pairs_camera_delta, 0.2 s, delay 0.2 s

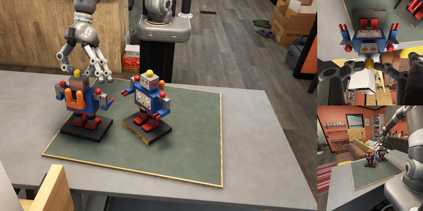R -281 -108 905, -16 97 19, 94 21 -26, 20, tips 0 -25 158, 30 110 169, 0 18 160, -30 109 168. Base. Camera 752, 5 -80 -60

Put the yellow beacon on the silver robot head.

position x=+0 y=+4 z=+3 grip=-15 thumb thumb_x=+0 thumb_y=+3 thumb_z=-1 index index_x=+0 index_y=-1 index_z=+0 middle middle_x=+0 middle_y=-4 middle_z=-2 ring ring_x=+0 ring_y=+0 ring_z=+1
